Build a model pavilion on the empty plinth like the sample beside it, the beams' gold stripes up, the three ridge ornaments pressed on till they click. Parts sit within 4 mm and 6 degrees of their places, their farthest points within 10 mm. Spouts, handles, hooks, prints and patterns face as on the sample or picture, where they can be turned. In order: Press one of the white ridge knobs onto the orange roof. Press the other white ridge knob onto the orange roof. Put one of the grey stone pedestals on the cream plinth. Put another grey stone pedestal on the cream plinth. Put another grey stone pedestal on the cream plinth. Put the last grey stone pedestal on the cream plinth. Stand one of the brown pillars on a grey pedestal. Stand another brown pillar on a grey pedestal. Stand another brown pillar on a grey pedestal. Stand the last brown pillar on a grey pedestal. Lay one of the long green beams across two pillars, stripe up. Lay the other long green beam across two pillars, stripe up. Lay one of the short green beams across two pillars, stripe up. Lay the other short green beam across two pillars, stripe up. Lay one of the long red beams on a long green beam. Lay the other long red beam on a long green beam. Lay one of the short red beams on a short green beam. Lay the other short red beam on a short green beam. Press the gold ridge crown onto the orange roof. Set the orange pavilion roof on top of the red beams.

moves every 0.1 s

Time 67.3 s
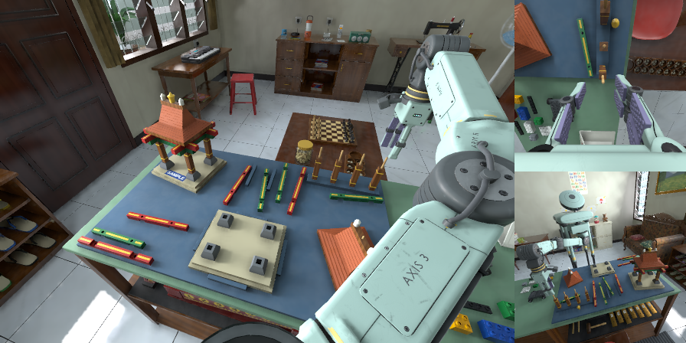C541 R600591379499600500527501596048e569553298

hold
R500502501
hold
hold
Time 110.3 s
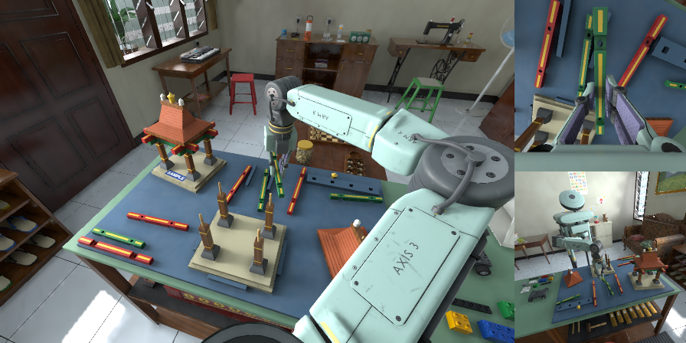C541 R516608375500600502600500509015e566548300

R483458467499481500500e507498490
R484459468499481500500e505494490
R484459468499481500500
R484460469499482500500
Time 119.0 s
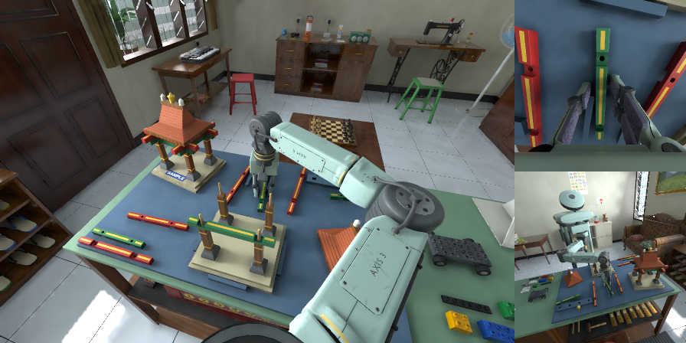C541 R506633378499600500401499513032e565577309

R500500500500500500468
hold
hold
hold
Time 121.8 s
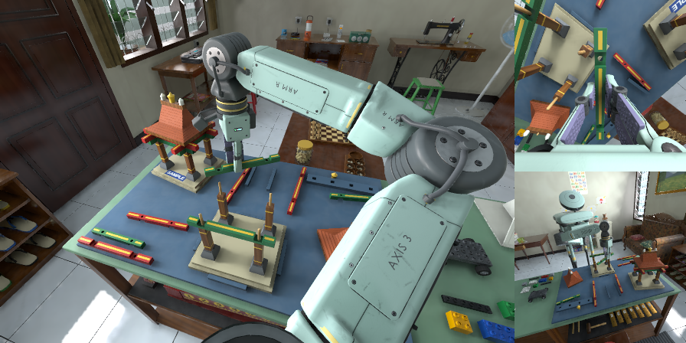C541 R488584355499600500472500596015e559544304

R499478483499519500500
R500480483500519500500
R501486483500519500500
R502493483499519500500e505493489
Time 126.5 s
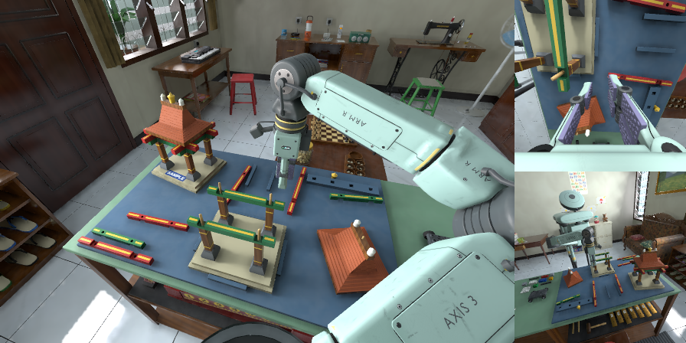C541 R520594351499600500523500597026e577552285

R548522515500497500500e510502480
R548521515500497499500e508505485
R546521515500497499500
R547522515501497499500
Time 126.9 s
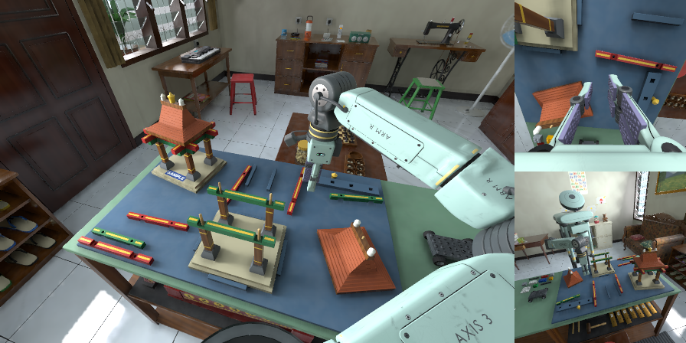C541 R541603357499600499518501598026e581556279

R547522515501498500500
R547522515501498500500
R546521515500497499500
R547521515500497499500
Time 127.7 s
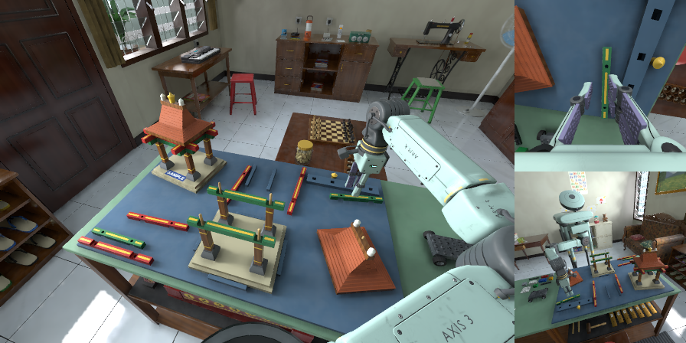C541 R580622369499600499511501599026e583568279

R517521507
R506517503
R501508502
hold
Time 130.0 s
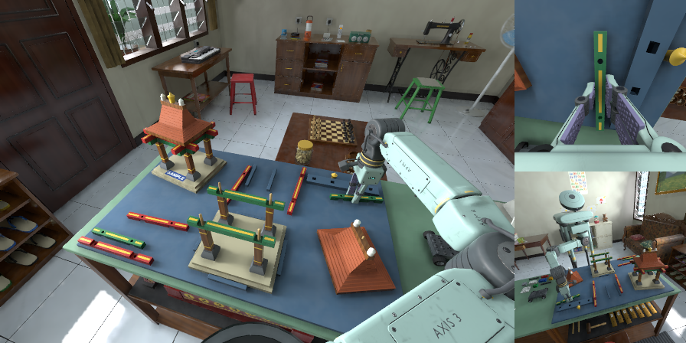C541 R583633371500600500510500599015e583574280

R500494500
R499483500500499500500
R493474496500496500500
R483473489500491500500
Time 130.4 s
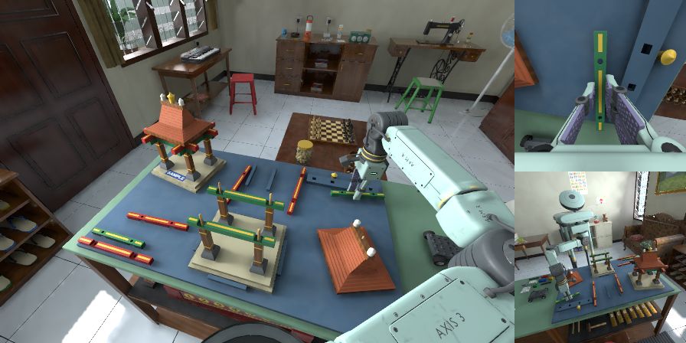C541 R581627370499600500508500600015e583571280

R474474483500487500500
R467475479500483500500
R463473477499481501500
R462474476499481501500
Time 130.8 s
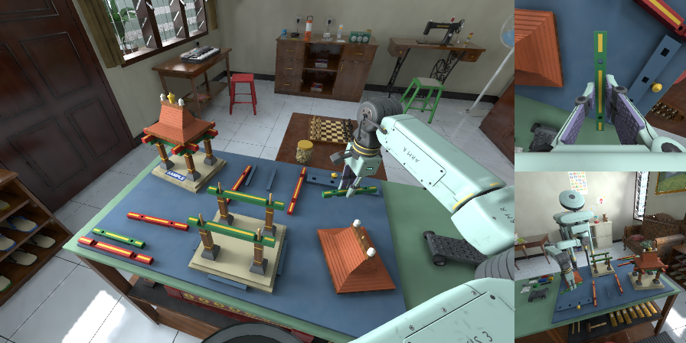C541 R568616362500600500485500599015e585565273

R462474476499480501500
R462474476499480500500
R462474476499480501500e497476490
R462474476499481501500e496474490
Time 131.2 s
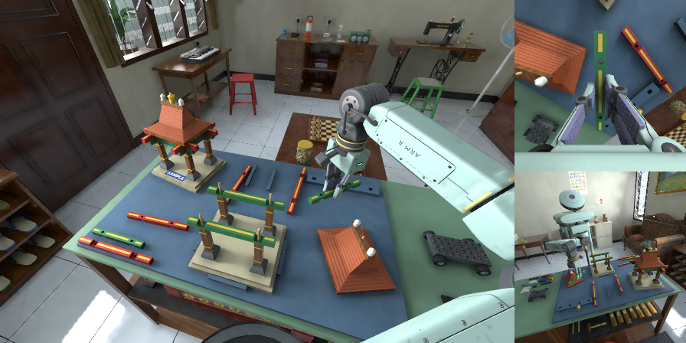C541 R552604351500600500456500590015e585558268

R462474476500481501500e497481492
R462474477500480501500
R463474477499480501500
R462474476499480500500
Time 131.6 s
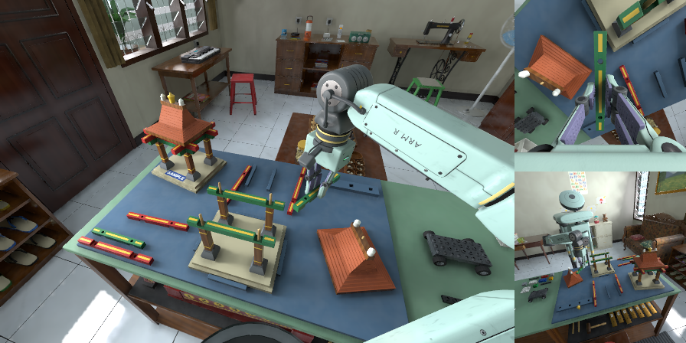C541 R536593341500600500432500574015e583551266

R462475477499481500500
R462476477499481501500
R462477477499480501500
R463478477500480501500
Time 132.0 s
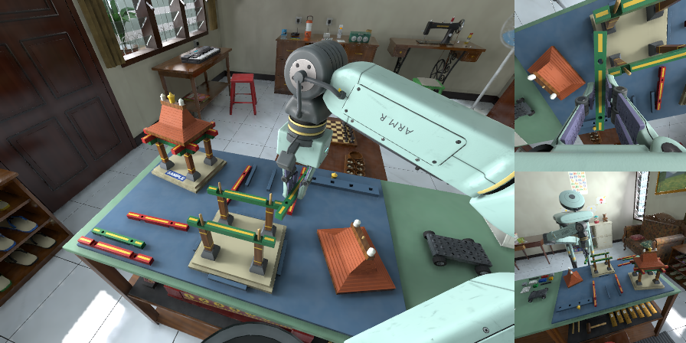C541 R520583331500600500414500552015e581547269

R464484478500482501500
R468495480499484501500e494495512
R475507484499487500500
R485517490499492500500
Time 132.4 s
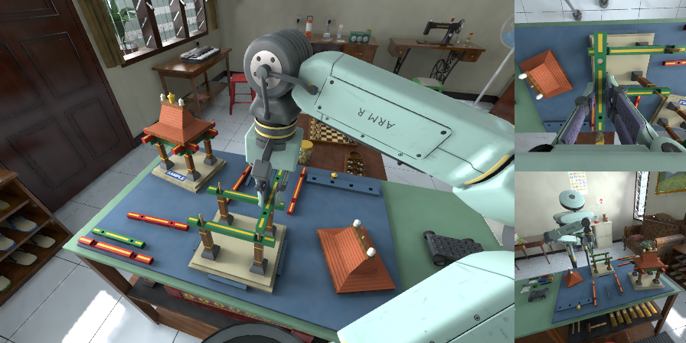C541 R507580323500600500405500530015e578545274

R493517496499496501500
R497509499
hold
hold
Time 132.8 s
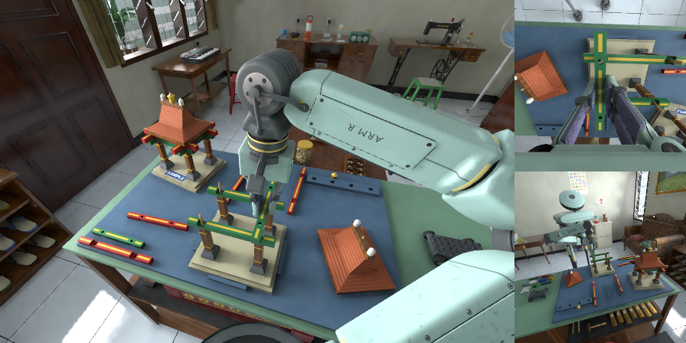C541 R505585321500600499404500526015e579547276

hold
R500506501501502500500
R500512501501503500500
R500512501
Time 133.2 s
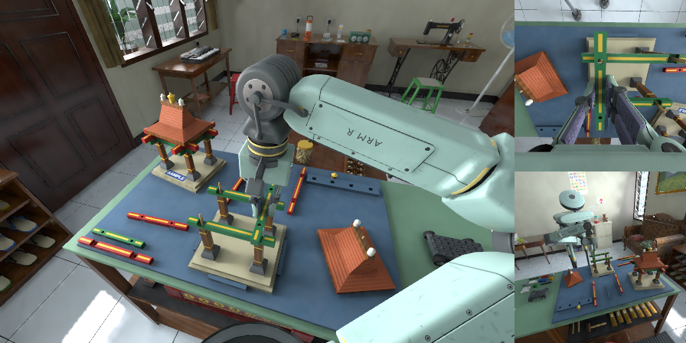C541 R505587322500600500404500529015e579548275

R500510501
R500513500
R500517500
R500519500
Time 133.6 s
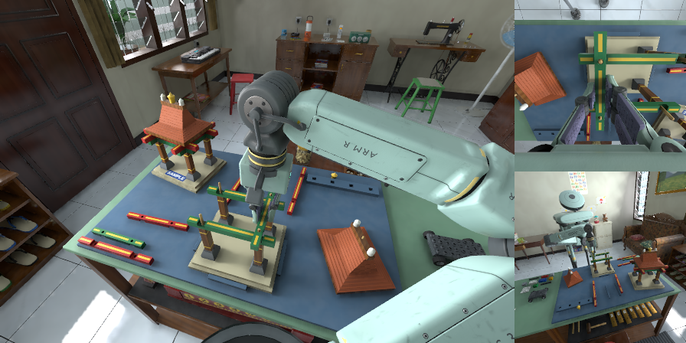C541 R505592322500600501404500529015e580550276

R500518500
R500516500e502504499
R500513500
R500509500
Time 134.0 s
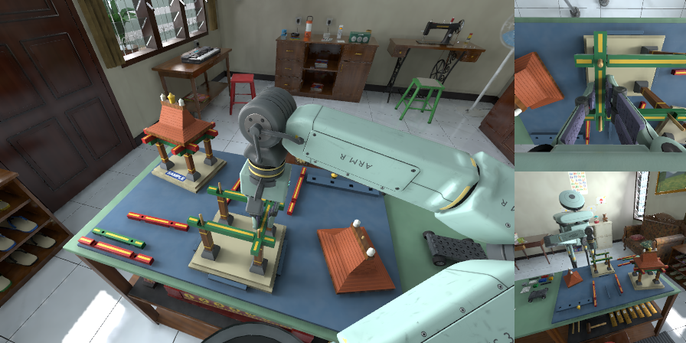C541 R505597322500600500404500529015e581552276

hold
R500507500
R500504500
hold
hold
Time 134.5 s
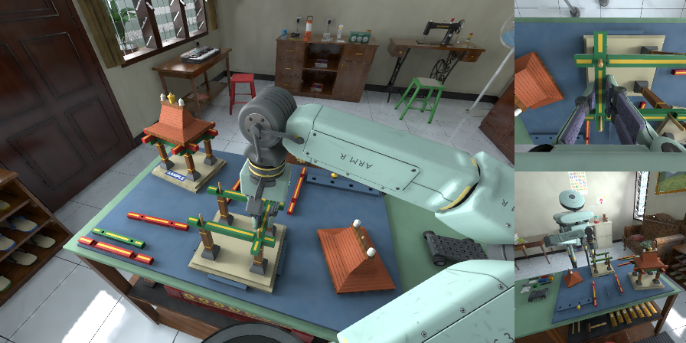C541 R505597322500600500404500529015e581552276

R500503500500500500511
hold
R500503500
hold
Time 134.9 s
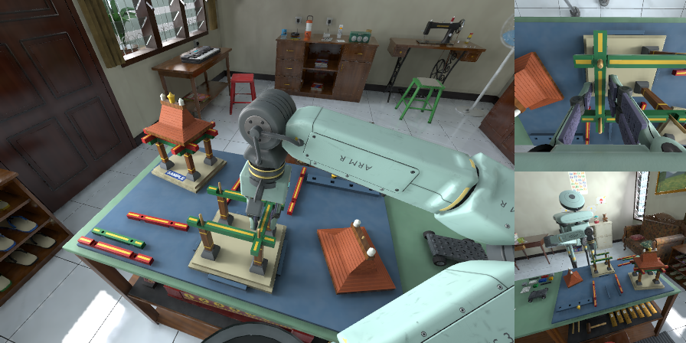C541 R505598322500600500404500529026e581552275

R500498500
R500489500
R498479501500501500500
R491476505500504500500
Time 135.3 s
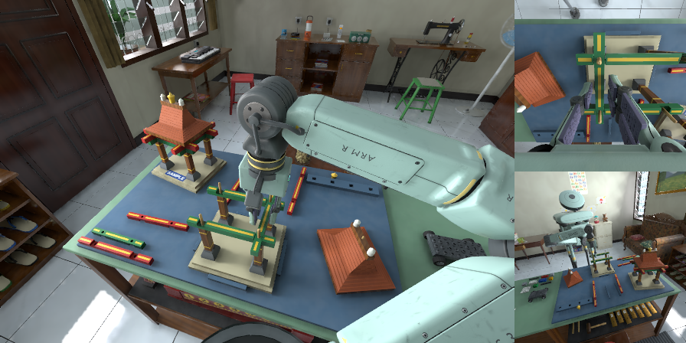C541 R504592322500600501405499530026e580550276

R483478508500508500500
R473487512500512500500
R464496514500515500500e477483531
R460501515500517500500e474493540
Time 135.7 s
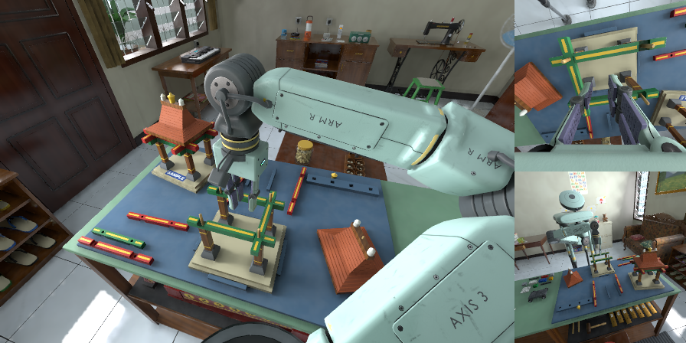C541 R491587328500600500412500548026e572541285

R457501515500519500500e472502546
R456501514500519501500e470499541
R457502512501518501500e469502538
R459505511501517500500e468500533
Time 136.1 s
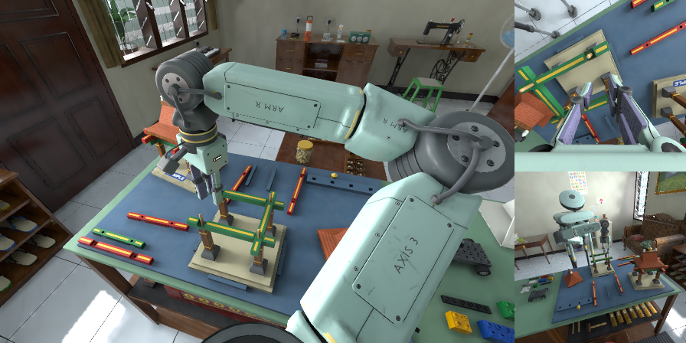C541 R473588333500600500428500570026e559541303

R460509510500517500500e469504531
R459514509500517501500e468507530
R457519507501518501500e467507528
R455522506501519501500e463514530
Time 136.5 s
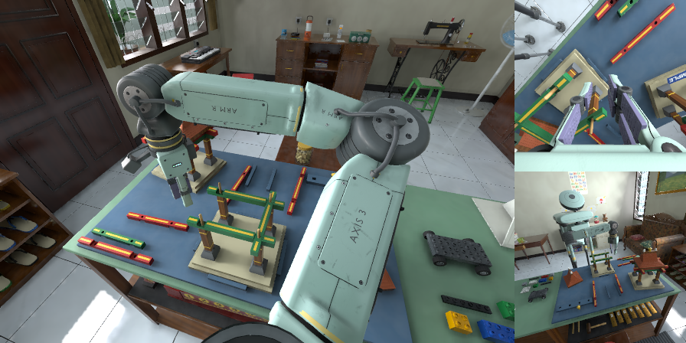C541 R455595337500600500449500586026e544543316

R455523505501519501500e462514527
R455523504500518501500e461506521
R455521503500518501500
R455521501501518501500e460510517
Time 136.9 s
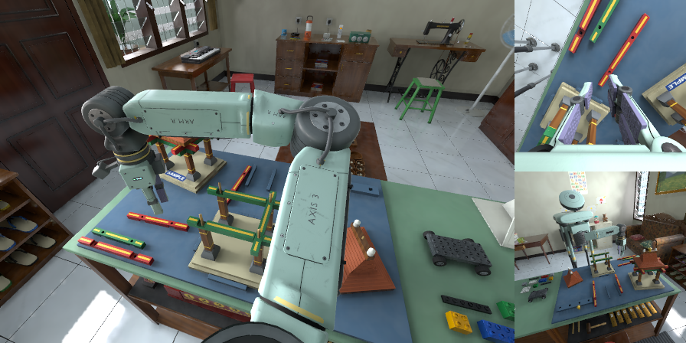C541 R436604339500600500474500597026e527546326

R455522500501518501500e459519518
R454523499500519501500e457517515
R456521498500519500500
R455522496501518501500
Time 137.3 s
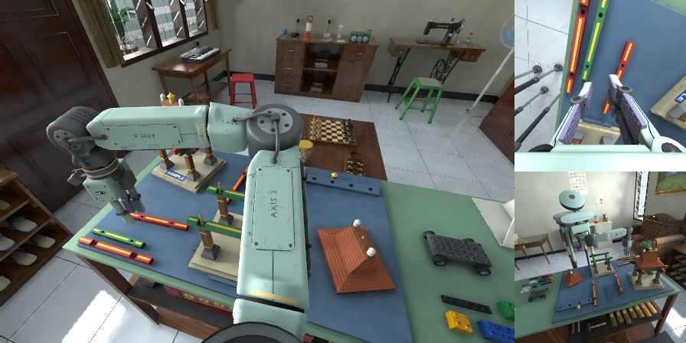C541 R416613338501600499502501600026e508552332

R457521495501518501500
R459521494500517501500
R465520494500514501500
R477521496500510501500
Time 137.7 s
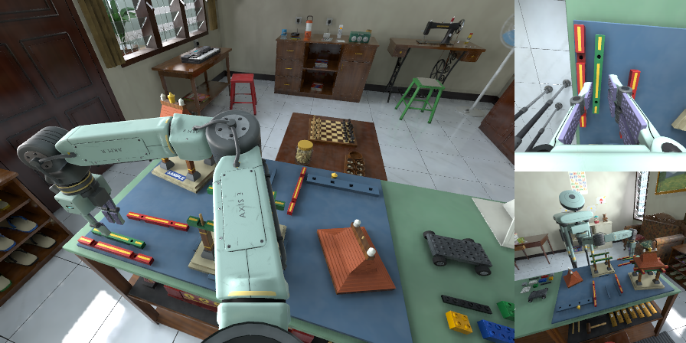C541 R400623335501600499524500597026e491555333

R489521498501505501500
R496513500
R499505500
R500500500500500500500
R501500500
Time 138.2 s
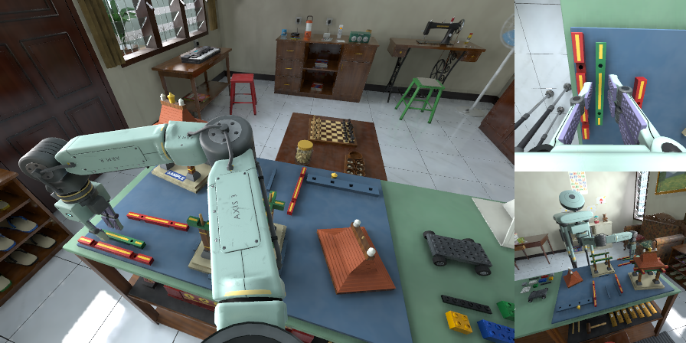C541 R398627335500600500527500596026e488558334

R501499500500500500496
R504493499
R508489497
R510497496
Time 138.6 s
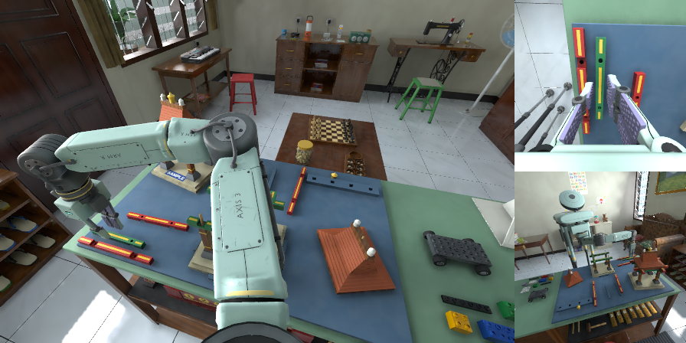C541 R400624334500600500527500596022e489556333

R509508496499500501500
R505509498
hold
R500500500
hold
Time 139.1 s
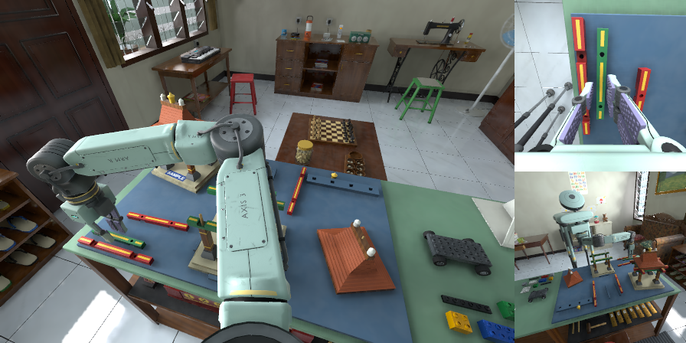C541 R402627333499600499527501596022e492557334

R500501500
R500507500
R499513500501500499500
R500515500
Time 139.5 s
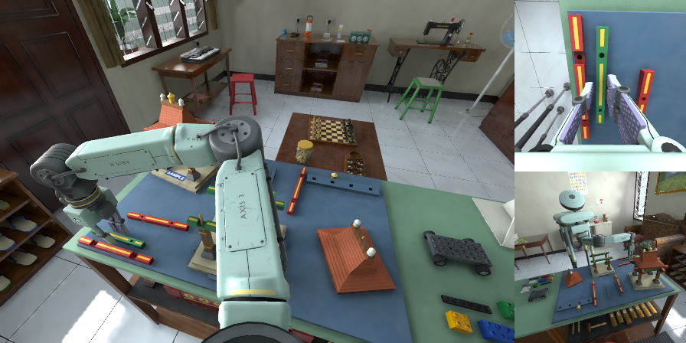C541 R402631333500600500527500596022e492559334

R500512500
R500507500
hold
hold
hold
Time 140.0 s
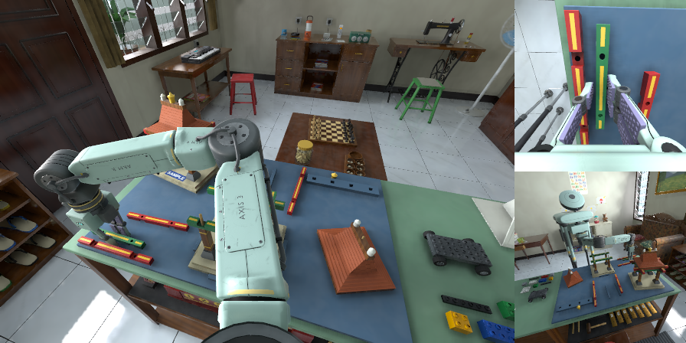C541 R402633333500600500527500596022e491560334

R500500500500500500478
hold
hold
hold
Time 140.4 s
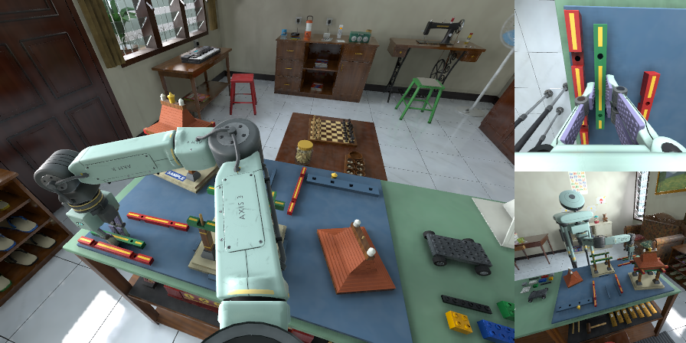C541 R402633333500600500527500596016e491560334

hold
hold
hold
hold
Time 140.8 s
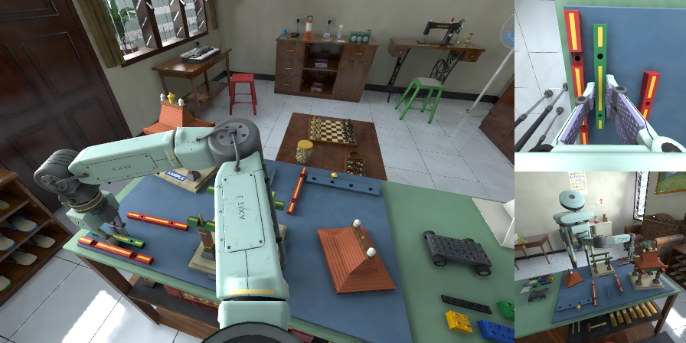C541 R402633333500600500527500596015e491560334

R500494500
R501483500
R506475500500503500500
R515475500500509500500
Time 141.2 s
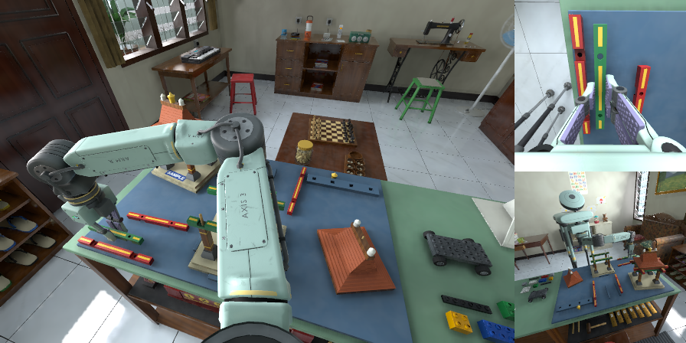C541 R403627333500600500529500596015e493557334

R523477500500514500500
R527477499499517500500
R530477499499519500500
R531477499500519499500e531496497
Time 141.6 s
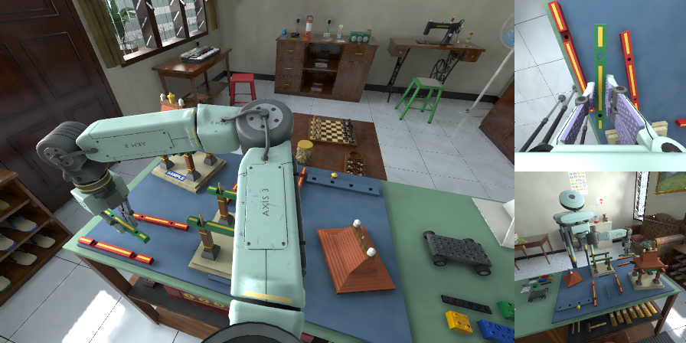C541 R415616333499600500554500584015e504550332

R531477500500519499500e531500497
R531477500499520500500e530495494
R531477499499520500500e530493492
R531477499500519499500e528501494
